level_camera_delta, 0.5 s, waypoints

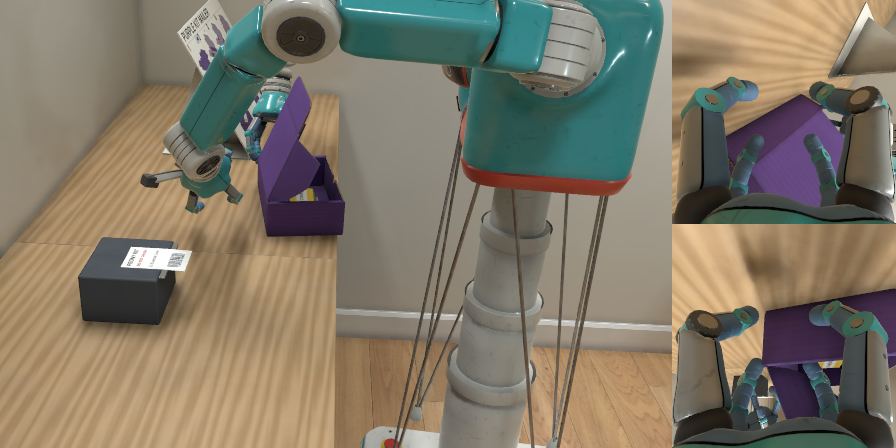R -98 578 1435, -3 87 -49, 64 -36 -68, 60, tips 0 -37 123, 38 0 123, 0 36 123, -38 0 123. L -182 547 1214, 0 63 77, -88 -37 30, 62, tips 0 38 123, 38 0 123, 0 -38 123, -37 0 123. Base. Camera 1433, 3 45 89, 100 -6 0

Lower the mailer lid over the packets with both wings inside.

R501501501500501500502t500499500i500500500m500502500r501500499 L512494494498495495500t500501500i500500500m500499500r500500500 B500500500
